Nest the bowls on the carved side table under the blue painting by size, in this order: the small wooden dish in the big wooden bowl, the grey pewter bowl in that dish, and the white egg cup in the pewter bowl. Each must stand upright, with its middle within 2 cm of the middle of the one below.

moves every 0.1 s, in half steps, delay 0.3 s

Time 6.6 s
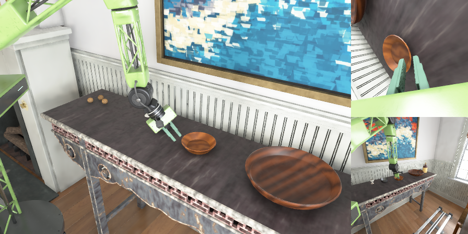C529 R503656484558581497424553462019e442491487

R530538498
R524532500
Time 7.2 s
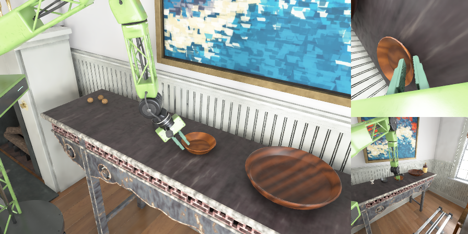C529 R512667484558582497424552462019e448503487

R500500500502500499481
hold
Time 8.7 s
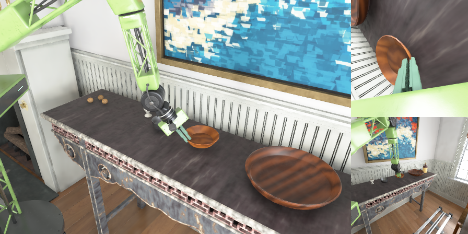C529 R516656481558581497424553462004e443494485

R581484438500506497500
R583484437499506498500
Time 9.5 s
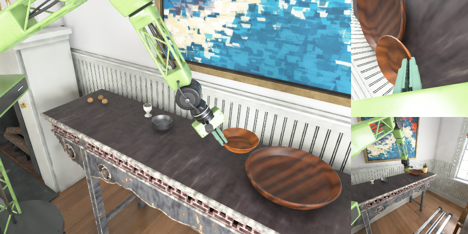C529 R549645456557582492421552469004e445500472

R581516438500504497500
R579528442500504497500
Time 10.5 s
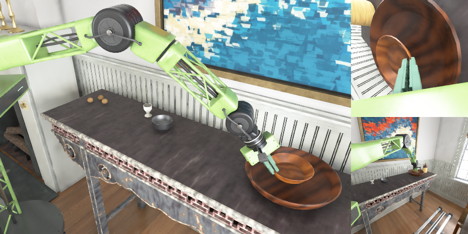C529 R587655428557582488419553475004e458539457

hold
hold
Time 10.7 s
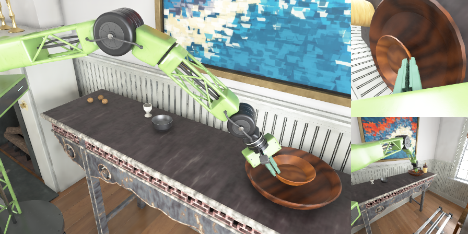C529 R588656428557581487419553475004e458540457

R498518501498496504500
R498538501496492505500
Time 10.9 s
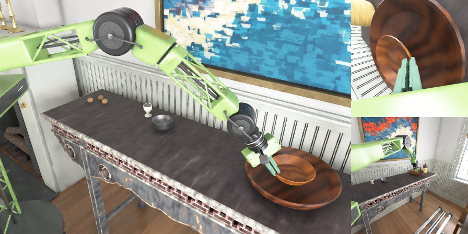C529 R588656428557581487419553475004e458540457

R500546500498494504500
R500536500
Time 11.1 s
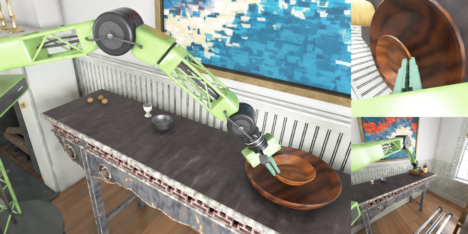C529 R588656428557581487419553475004e458540457

R500516500
R500506500
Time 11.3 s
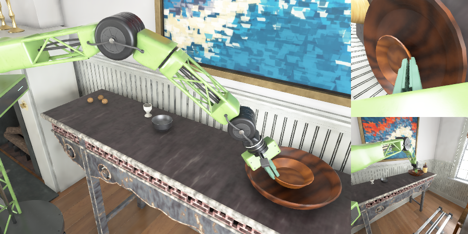C529 R588661428555583488419550471004e459543457

hold
hold
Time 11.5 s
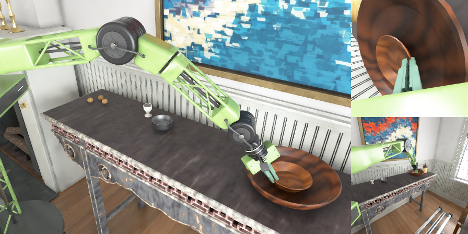C529 R588664428555583488418550471004e460546457

R500500500500500500512
hold
hold
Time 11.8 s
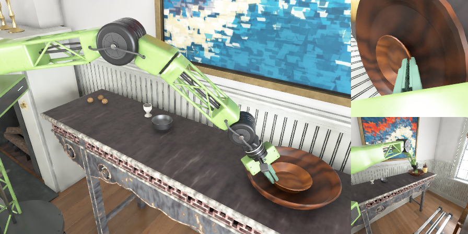C529 R588665428555583488418550471004e460547457

hold
R498498501
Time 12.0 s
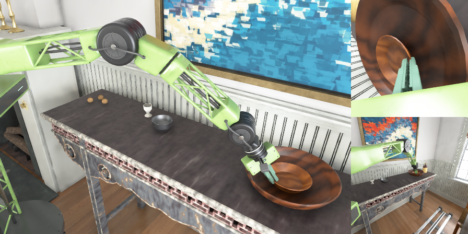C529 R588665428555583488418550471007e460547457

R488484504
R477466506
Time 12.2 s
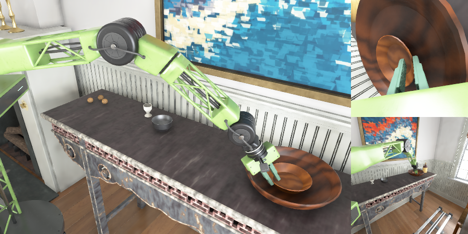C529 R588665428555583488418550471018e460547457

R468442513497498500500
R462432522496494501500
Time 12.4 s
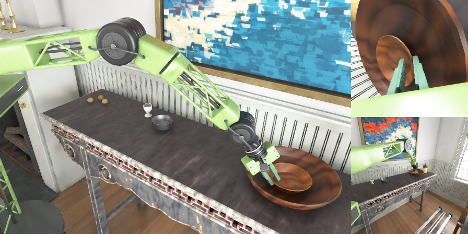C529 R587664428555583488418550471018e460547457

R445448543494488502500
R429474559491482501500
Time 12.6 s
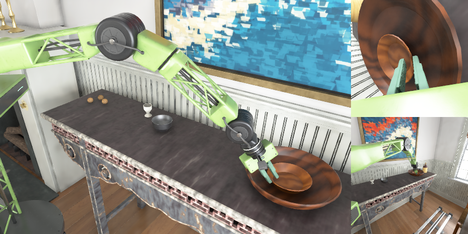C529 R586663429555583488418550471018e459542457

R420492570488478501500
R418496572488478501500
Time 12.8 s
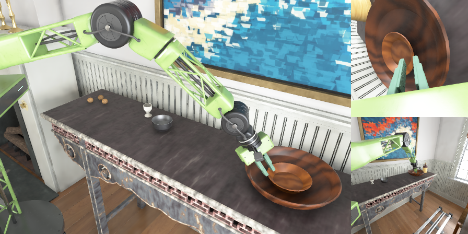C529 R581654431555582488419550468018e456532458

R418500572488478501500
R418502572490478502500
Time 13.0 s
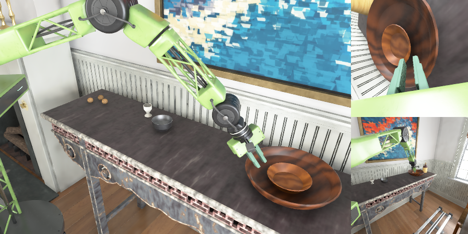C529 R574651437556582489421548462018e453522461

R418502574490478502500
R417500573488478501500
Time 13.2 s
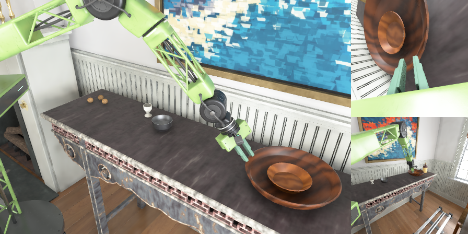C529 R565650445557581490425547453018e451514465

R417502573488476501500
R418500572488476501500
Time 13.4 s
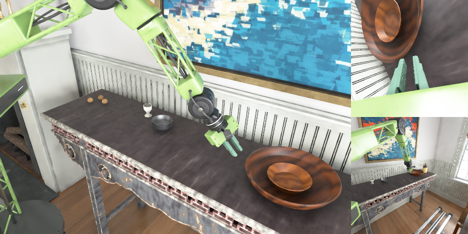C529 R556650452558581491429544445018e449508469

R418500572488476501500
R419500573488476501500
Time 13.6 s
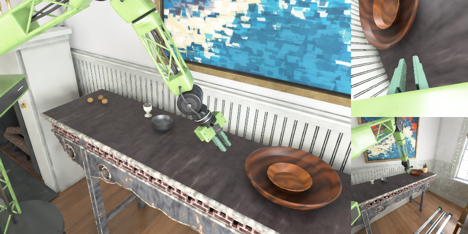C529 R549650458558581492433543440018e447503473

R418502572487476499500
R418502572487476499500
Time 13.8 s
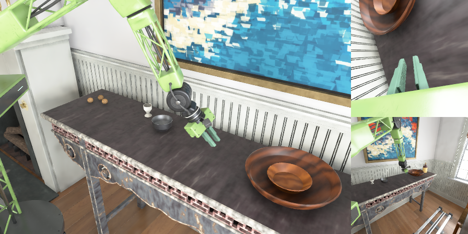C529 R538650467559580494440539430018e445498477

R418500572488476501500
R418500572490476500500
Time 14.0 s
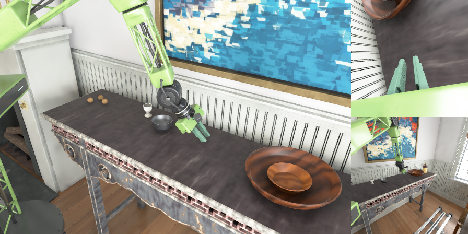C529 R529650475560580495446536423018e443494482

R418502572489476498500
R419500573487474499500
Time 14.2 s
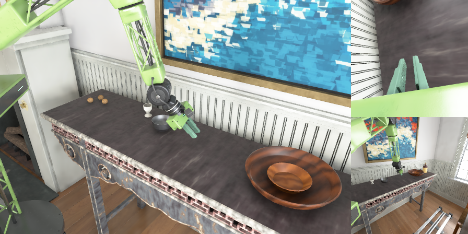C529 R520650483561579497454532417018e442491487

R418500572487474499500
R418500572489474498500
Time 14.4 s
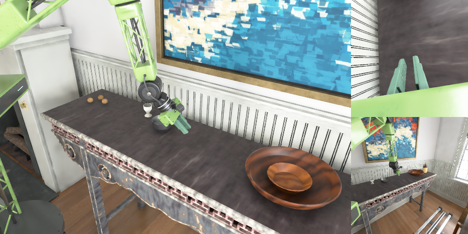C529 R511650490561579499462529412018e440489491

R418502572489474498500
R423500568489474498500
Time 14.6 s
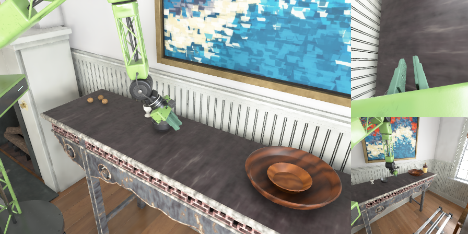C529 R503650498562579501470525408018e439487497

R440500554492480499500
R461500535494486499500
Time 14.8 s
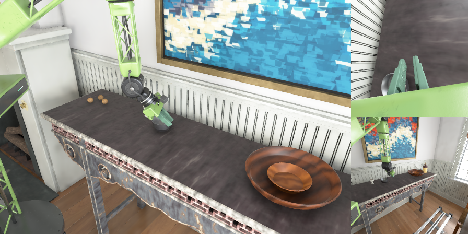C529 R494650506562578504480521404018e438486503

R481502518497492500500
hold
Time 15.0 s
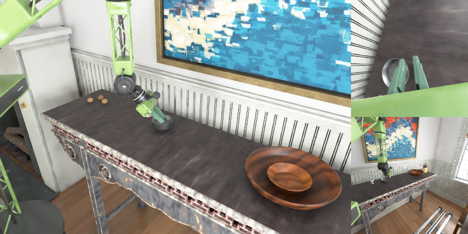C529 R485650513563578506489517402018e437485509

hold
R499500498
